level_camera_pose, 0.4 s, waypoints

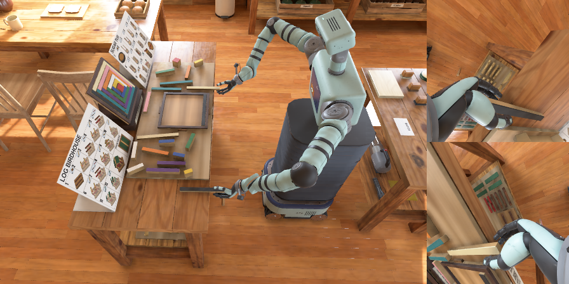R 22 1228 1323, -97 0 -24, -1 100 6, 37, tips 13 14 105, 18 64 105, 3 64 105. L 1 1241 640, -98 5 19, -5 -100 0, 38, tips 12 -14 104, 18 -65 106, 3 -65 106. Base. Camera 2048, -1 80 60, 100 1 0
R506807581403500476499600506037t500500500i500500500m500500500 L500810410402505519495400500038t500500500i500500500m500500500 B500500500

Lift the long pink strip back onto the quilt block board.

R521807580403501476500600505038t500499500m500501500 L523811410402506518494400500038
